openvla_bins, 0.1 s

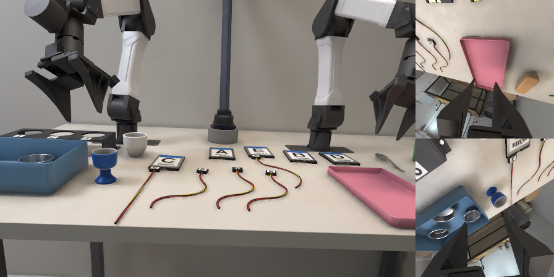R -264 -56 618, 14 94 -32, 94 -22 -24, 75. L 389 -14 625, -36 91 -18, 92 33 -20, 40. Camera 224, 4 -97 -23

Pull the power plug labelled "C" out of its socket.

142 127 136 133 129 130 255 119 128 130 138 127 131 136
